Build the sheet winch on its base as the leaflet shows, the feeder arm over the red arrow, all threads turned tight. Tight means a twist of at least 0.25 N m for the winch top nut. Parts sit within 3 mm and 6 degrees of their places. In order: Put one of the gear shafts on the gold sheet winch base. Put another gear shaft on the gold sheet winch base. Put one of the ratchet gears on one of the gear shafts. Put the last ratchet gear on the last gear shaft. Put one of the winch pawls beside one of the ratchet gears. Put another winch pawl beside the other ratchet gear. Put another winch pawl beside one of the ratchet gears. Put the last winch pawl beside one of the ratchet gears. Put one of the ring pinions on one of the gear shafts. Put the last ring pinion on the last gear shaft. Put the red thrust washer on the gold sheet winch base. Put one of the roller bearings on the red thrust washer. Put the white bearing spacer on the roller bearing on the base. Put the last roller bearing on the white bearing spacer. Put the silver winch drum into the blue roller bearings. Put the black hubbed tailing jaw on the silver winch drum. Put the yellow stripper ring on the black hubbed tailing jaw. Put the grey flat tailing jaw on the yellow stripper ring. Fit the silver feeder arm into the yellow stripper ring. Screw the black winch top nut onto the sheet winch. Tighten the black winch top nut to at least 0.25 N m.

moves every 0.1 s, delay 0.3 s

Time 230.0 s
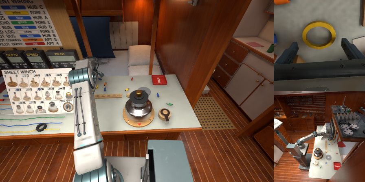C543 R408661436475597506478500402100e442578350 E411543

hold
hold
R500500500500500500460
R500500500500500500460
R500500499500500500460
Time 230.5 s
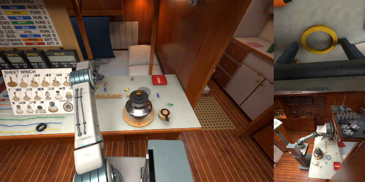C543 R407664437475597506478500402100e442580351 E411543

R500500499500500500460
R500500500500500500490
R500500500500500500490
R502491499500500500490
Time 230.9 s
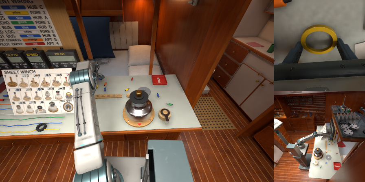C543 R408664436475597506478500402078e442580351 E411543

R505477496
R514467490
R526467481
R535470475
R538472472
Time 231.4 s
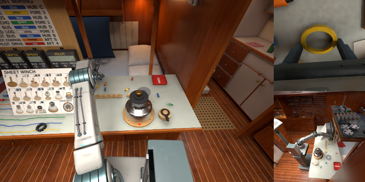C543 R408660436475597506478500402078e443577350 E411543

R538473472
R538473472
R539472472
R539472472
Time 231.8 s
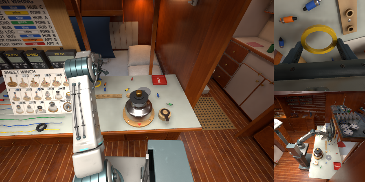C543 R421647427475597506478501403078e450560341 E411543

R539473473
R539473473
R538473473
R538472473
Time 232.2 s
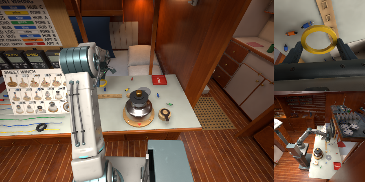C543 R437636415475597506478500403078e458546330 E411543

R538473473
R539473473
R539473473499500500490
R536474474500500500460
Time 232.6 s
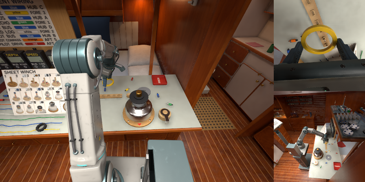C543 R453624404475597506478500402078e465536317 E411543

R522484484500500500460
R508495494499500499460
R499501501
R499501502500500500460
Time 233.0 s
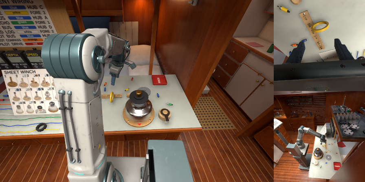C543 R469613393474596506478500403068e470530306 E411543

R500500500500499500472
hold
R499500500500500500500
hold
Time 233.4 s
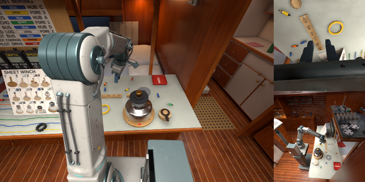C543 R471612391475597506478500403014e471530304 E411543

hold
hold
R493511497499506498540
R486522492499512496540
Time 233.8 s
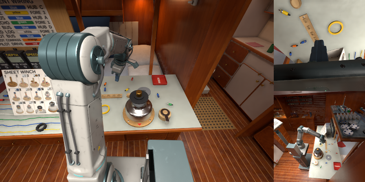C543 R471611391475597506478500402000e470530304 E411543

R480529489499516495540
R479530489498517495540
R479532488497518495540
R478532488497518495531
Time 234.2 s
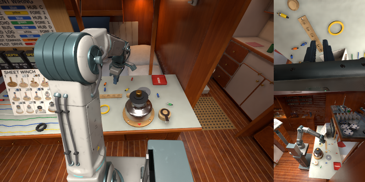C543 R468616390478597507470500405031e469529303 E411543

R478532488497518495500
R478532487496518495500
R479532487496519495500
R478532488496518496500
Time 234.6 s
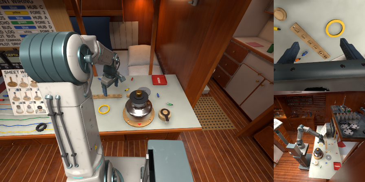C543 R460629385487599508447500415101e464529302 E411543

R479532488496517497500
R481532488495516497500
R486530492497511498500
R492526495498506499500
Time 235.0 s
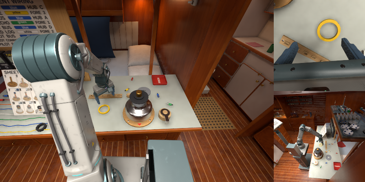C543 R450643380496600505426500432100e457531306 E411543

R498516498
R500506500500501500500
R500500500
hold
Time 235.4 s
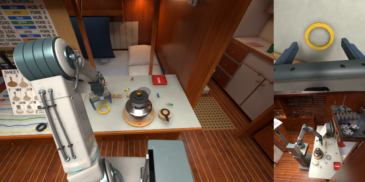C543 R445655376500600500416500446100e450535312 E411543

R500501500
R500508501
R500515501
R500518501
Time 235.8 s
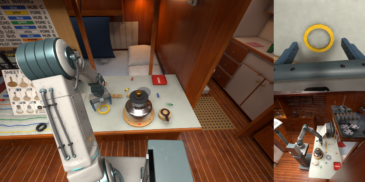C543 R444657376500600500415500447100e450536313 E411543

R500515500
R500509500
hold
hold
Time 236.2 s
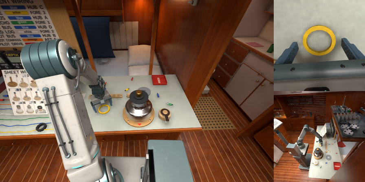C543 R444662376500600500415500447100e449538316 E411543

hold
R500499500500500500460
R500500500500500500460
R500500500500500500460
R500500499500500500490
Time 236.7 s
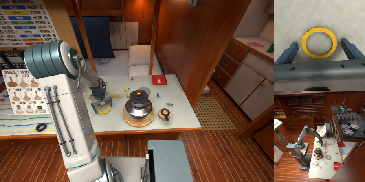C543 R444664376500600500415500447100e448539318 E411543

R501491500500500500490
R503476499500500500490
R509462498
R519456497
